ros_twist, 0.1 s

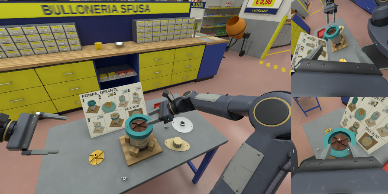R 500 -164 256, 30 74 -60, 93 -38 0, 56. L 424 210 349, 8 -86 -51, -90 15 -40, 110. Camera 57 -22 738, 78 -20 -60, -26 -97 0

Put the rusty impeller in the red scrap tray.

right_twist: {linear: {x: 0.009, y: 0.027, z: -0.017}, angular: {x: 0.00, y: 0.00, z: 0.00}}
right_gripper: {position: 0.056}
left_twist: {linear: {x: 0.000, y: 0.000, z: 0.000}, angular: {x: 0.00, y: 0.00, z: 0.00}}
left_gripper: {position: 0.110}
